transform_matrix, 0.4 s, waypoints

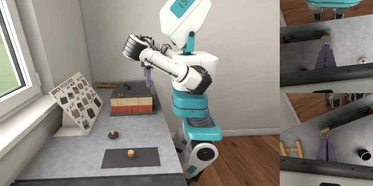R 335 -293 204, 0 0 -100, 35 94 -1, 3. L 291 -20 204, 0 0 -100, -17 99 0, 3. Base. Camera 211 901 521, 14 -92 -37, -99 -14 -3
right matrix: -0.937 0.349 -0.005 0.335 0.349 0.937 -0.005 -0.293 0.003 -0.006 -1.000 0.204; gripper: 0.003
left matrix: -0.985 -0.171 0.000 0.291 -0.171 0.985 0.004 -0.020 0.000 0.004 -1.000 0.204; gripper: 0.003
base: 0.000 0.000 0.000

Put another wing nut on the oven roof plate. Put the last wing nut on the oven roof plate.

right matrix: -0.975 0.224 0.002 0.336 0.224 0.975 0.000 -0.293 -0.002 0.000 -1.000 0.173; gripper: 0.000
left matrix: -0.984 -0.179 -0.002 0.291 -0.179 0.984 0.001 -0.020 0.002 0.001 -1.000 0.172; gripper: 0.000
base: 0.000 0.000 -0.001
